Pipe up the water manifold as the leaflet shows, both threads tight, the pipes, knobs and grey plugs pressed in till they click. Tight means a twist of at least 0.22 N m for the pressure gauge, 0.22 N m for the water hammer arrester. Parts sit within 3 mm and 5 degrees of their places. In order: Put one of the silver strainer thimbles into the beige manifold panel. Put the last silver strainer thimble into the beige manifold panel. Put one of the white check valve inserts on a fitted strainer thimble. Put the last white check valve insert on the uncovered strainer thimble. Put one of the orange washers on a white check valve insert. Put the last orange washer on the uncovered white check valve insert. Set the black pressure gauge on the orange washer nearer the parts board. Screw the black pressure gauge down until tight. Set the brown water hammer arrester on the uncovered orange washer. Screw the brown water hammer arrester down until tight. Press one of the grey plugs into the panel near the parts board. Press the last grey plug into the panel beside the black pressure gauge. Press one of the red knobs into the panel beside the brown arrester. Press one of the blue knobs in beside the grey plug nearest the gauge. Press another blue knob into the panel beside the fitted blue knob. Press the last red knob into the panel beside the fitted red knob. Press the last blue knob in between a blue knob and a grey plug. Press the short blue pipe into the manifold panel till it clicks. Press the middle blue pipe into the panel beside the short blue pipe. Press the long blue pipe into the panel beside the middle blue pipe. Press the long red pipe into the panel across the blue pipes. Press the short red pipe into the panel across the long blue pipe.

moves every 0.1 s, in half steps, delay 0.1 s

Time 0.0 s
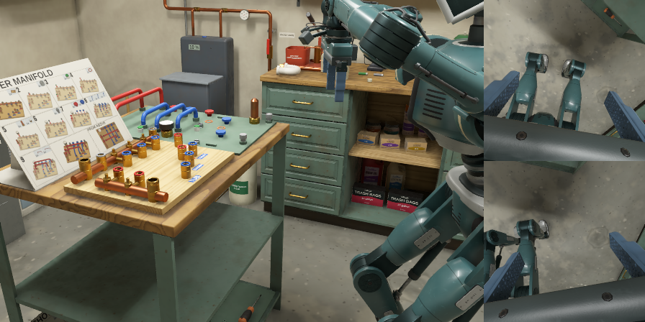C523 R574587636500600501501499600110e642547664 L560578537499600500499500600110e569534463

hold
B503501502
B509502506
B518504512
B528506518
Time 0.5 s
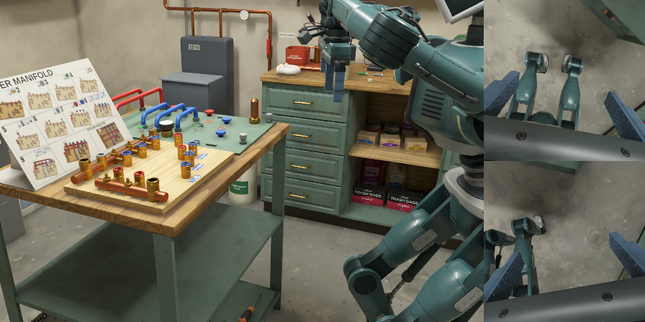C523 R571587635500600501499499600110e639547664 L558577535499600500498500600110e568534462

B537509524
B545511529
B551513533
B556514537
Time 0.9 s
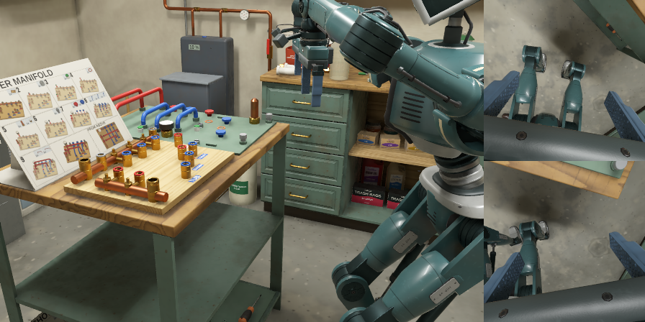C523 R546587624500600501492499600110e615547659 L541577524499600500490500600110e558534453

B560515540
B563516542
B565517543
B567517544
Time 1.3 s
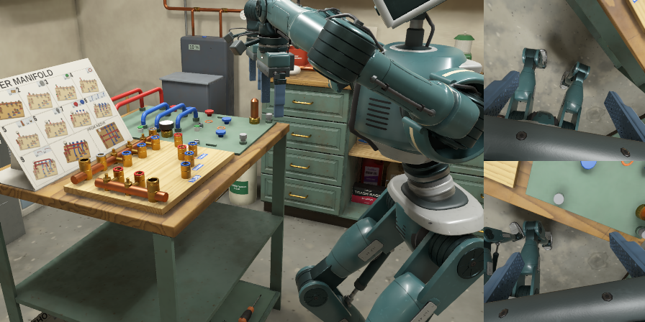C523 R509587603500600501479499598110e575547647 L516577503499600500478500598110e542534435

B565517543
B563516542
B560515540
B555514536
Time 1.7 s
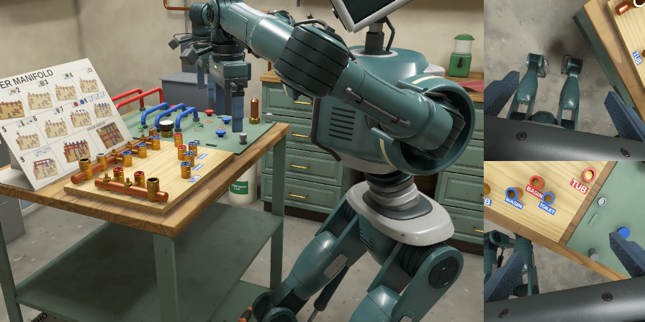C523 R472587576500600501467499594110e531547628 L493578478499600500466500594110e528534414

B550513533
B543511528
B534508523
B526506518
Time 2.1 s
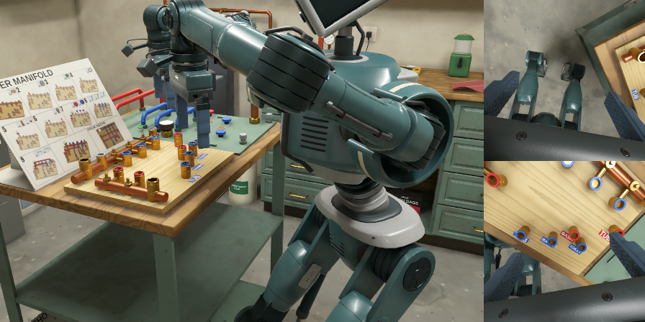C523 R448587553500600501458499591110e501547609 L478578457499600500457500590110e518534396

B518504512
B509502506
hold
hold
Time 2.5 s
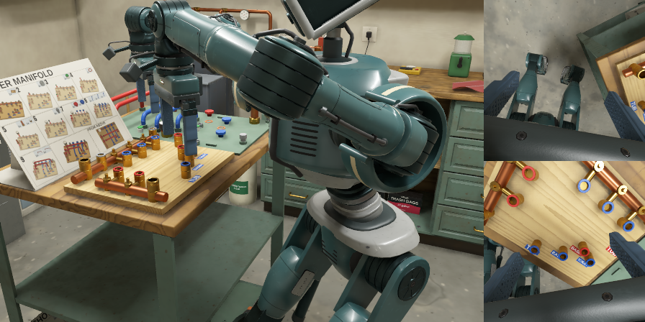C523 R441587546500600501455499589110e489547602 L474578450499600500454500589110e516534389

hold
hold
R502508507500500500460 L506500487500498500500
R504520520500500500460 L516500474500494500500
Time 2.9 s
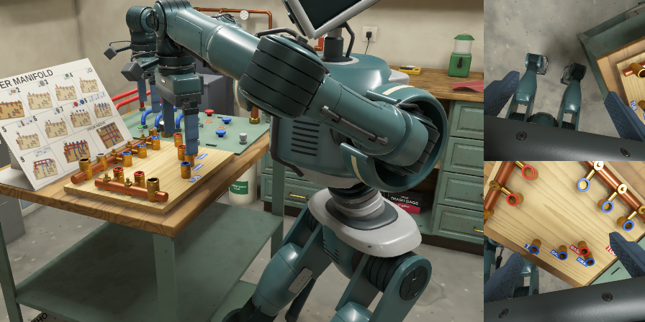C523 R442587546500600501455499589110e490547602 L475578451499600500454500589110e516534389

R509536535500504500460 L529500453500488500500
R512550549500510500460 L538500437500484500500
R515558557500522500460 L546498426500482500500
R516560560500532500460 L549498423500482500500e568506443
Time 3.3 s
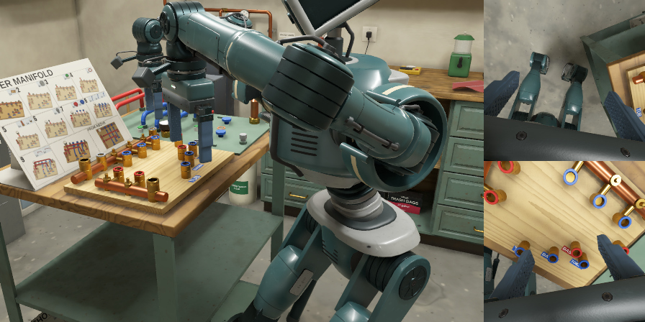C523 R444596555500600500460500592077e498546604 L481578440499600500446499584110e523535381

R514556562501536499464 L549500423499480499500
R514550562501536499500 L547500424499480499500
R514544564501536501500 L550500427500482500500
R514538567501536501500 L556500429500482500500
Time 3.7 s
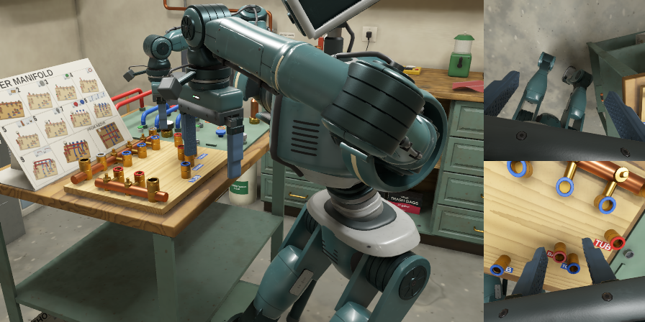C523 R447608568500600500486500599041e509541605 L492578423499600500434499575110e538538368

R516530571500536500500 L561500433499480499500e583518465
R516524574500536500500 L562500435500480497500e586518471
R516518577500536500500 L567498439500482497500
R518510576501536499500 L569500442499482499500
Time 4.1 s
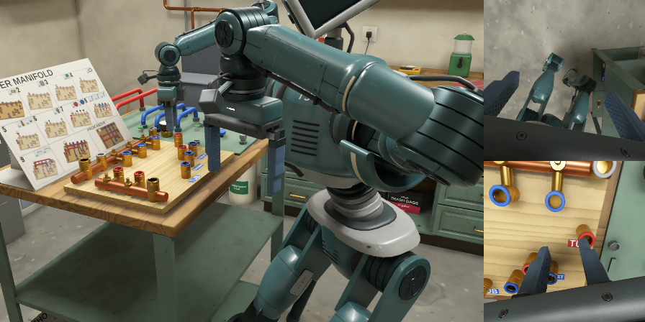C523 R451615585500600500514500599036e518538604 L505578408499600500424499565110e557542360

R518504576501536499500 L568500443500482500500
R518500578501536501500 L568500443500482500500
R518498581501536501500 L570498444499482499500
R516500580500536500500 L563500449499482499500
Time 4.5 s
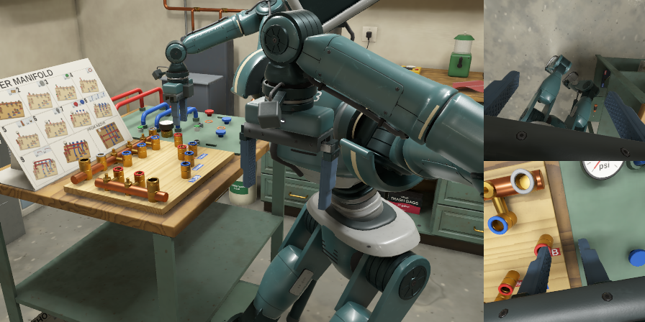C523 R455616601500600500540500592036e524536603 L521578396499600500416499554110e576551356

R515502579500536500500 L546500461499486499500
R516502577501536499500 L530498476499492499500
R518506578501536499500 L514498488
R518510578500536500500
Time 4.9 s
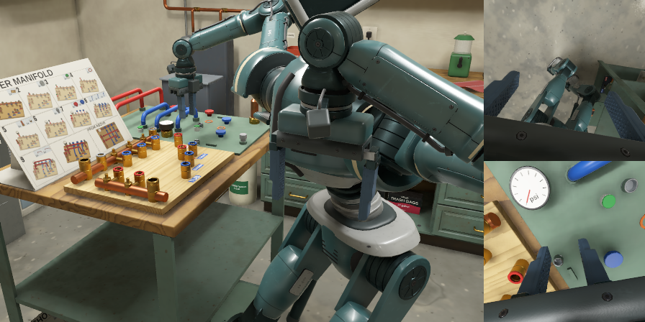C523 R459616619500600500564500577036e527536602 L530577388499600500411500546110e588557357

R516516577500536500500
R516522577500534500500
R515530573501528501500
R514534567503522500500
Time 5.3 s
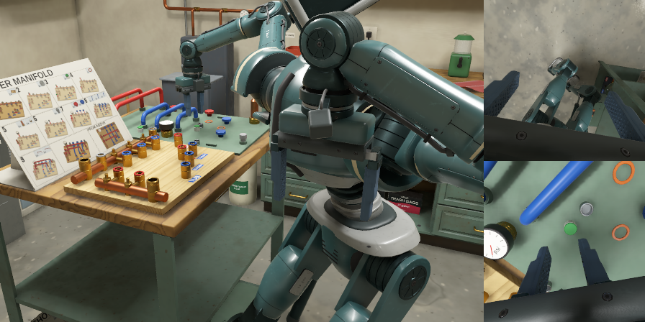C523 R463620636500600499582501558036e525539604 L530577388500600499411500546110e589558357

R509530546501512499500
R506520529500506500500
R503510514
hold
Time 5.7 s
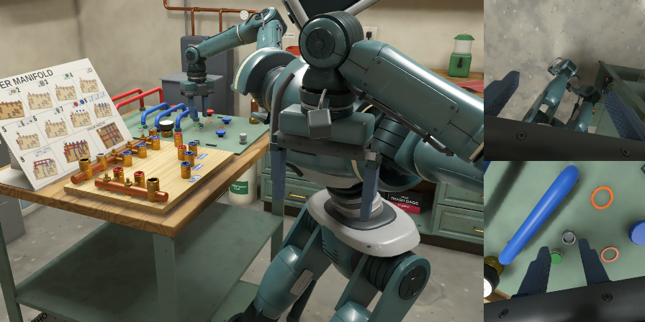C523 R465626645500600499586500550036e523544606 L530577388500600499411500546110e588558357

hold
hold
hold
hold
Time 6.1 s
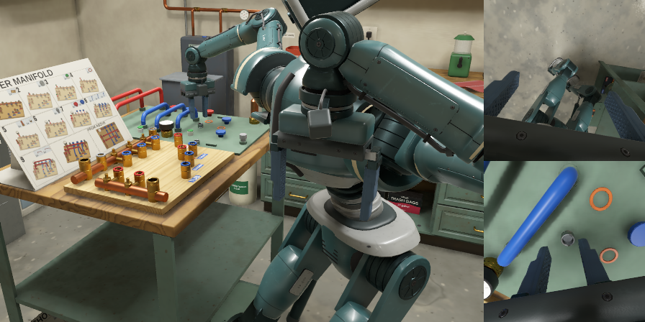C523 R465626645500600500586500551036e523544606 L530577388500600499411500546110e588558357

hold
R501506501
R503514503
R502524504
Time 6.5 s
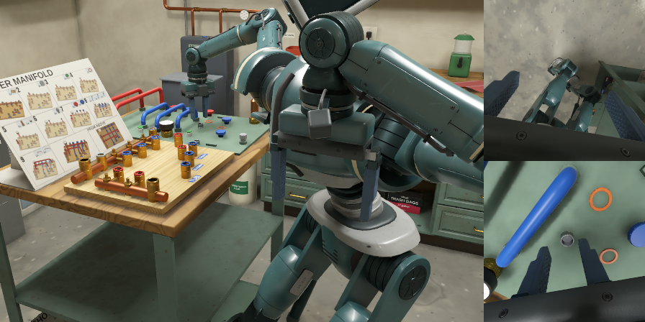C523 R465627645500600500586500551036e523544606 L530577388500600499411500546110e588558357

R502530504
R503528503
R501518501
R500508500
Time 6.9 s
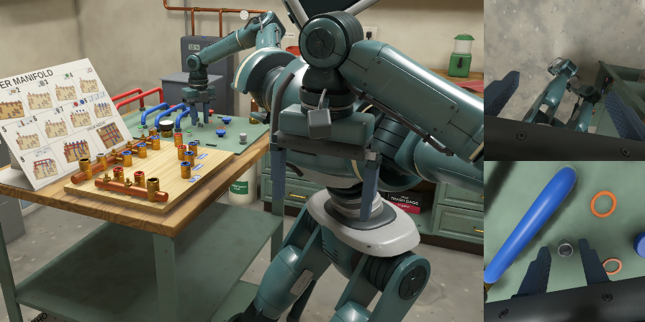C523 R466632646500600500586500551036e522546607 L530577388500600499411500546110e588558357

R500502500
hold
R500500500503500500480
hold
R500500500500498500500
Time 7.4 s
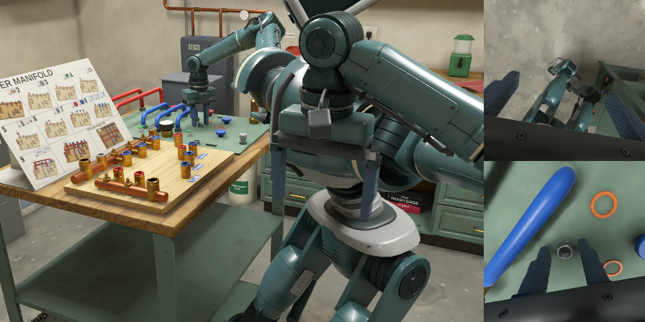C523 R466633646500600500586500551032e521546607 L530577388500600499411500546110e588558357

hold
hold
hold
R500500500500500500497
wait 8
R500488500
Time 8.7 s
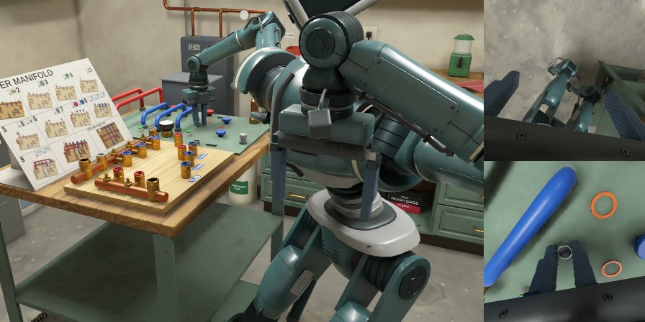C523 R466633646500600500586500551019e521546607 L530577388500600499411500546110e588558357

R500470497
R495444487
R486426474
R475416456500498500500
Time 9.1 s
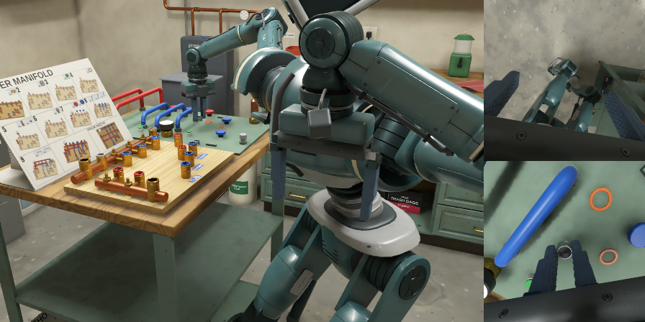C523 R465624644500600501586500551019e523544606 L530577388500600499411500546110e588558357

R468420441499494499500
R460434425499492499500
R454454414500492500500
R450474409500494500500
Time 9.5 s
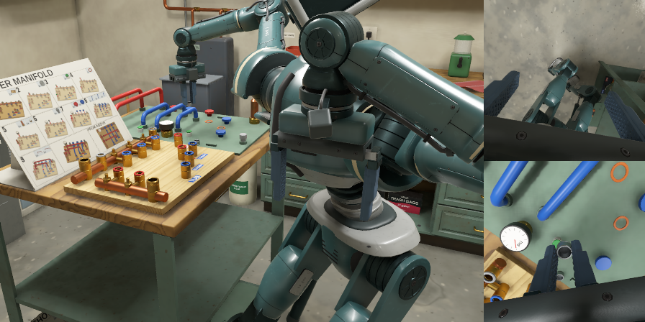C523 R457608630500600501583499555019e524536603 L530577388500600499411500546110e588558357

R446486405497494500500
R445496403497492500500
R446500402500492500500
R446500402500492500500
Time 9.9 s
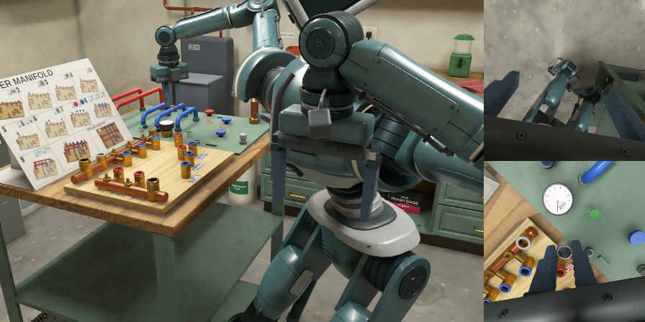C523 R445606609500600500580499560019e518533601 L530577388500600499411500546110e588558357

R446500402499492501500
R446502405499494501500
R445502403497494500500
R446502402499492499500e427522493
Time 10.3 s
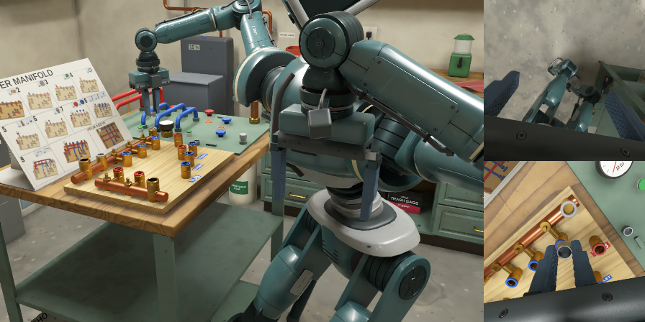C523 R433605588500600501577499564019e506534601 L530577388500600499411500546110e588558357

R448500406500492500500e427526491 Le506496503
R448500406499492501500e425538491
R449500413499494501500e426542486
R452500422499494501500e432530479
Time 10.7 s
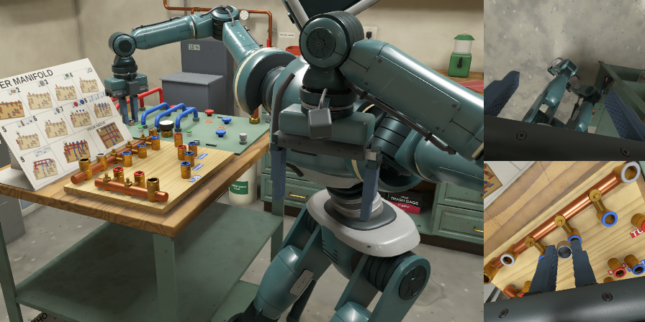C523 R421606567501600501573499568019e490541599 L530577388499600499411500546110e589557357

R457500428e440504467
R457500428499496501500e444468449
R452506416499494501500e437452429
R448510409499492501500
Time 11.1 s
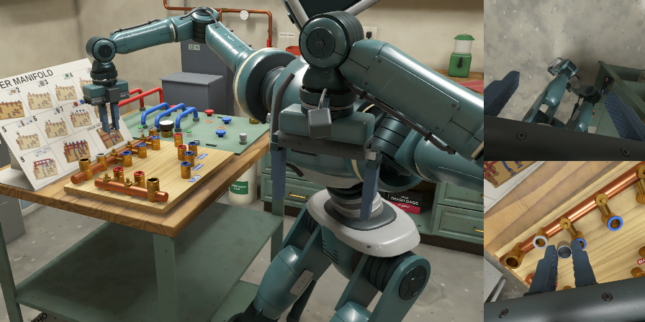C523 R411606551501600501571499571019e475541592 L530577388500600499411500546110e589557357

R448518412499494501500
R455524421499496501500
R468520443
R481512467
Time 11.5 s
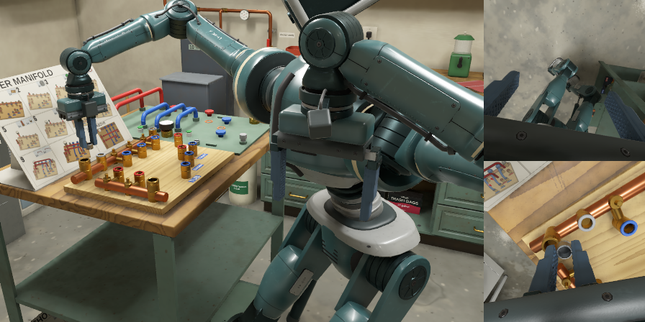C523 R401611533501600501568499573019e462535574 L530578388500600499411500546110e589557357

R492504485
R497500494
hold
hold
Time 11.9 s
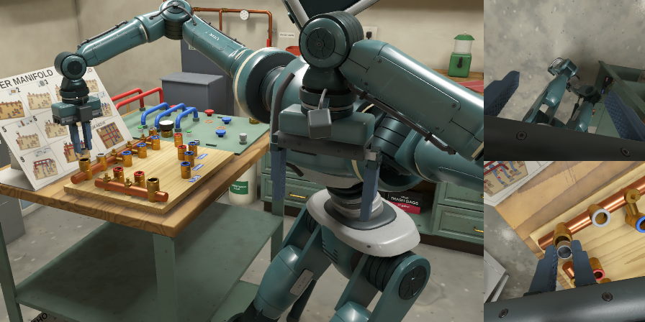C523 R400612530500600500568500573019e459535570 L530577388500600499411500546110e589557357

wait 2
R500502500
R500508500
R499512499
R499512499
